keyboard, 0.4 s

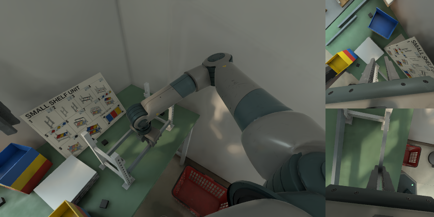R -55 618 374, 12 98 17, 84 -1 -54, 12. L -479 352 274, 0 100 0, -44 0 90, 32. Base. Head -26 45. Camera 700, 0 71 71, 100 0 0

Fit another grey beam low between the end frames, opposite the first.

R> f3 i1 l1 x12
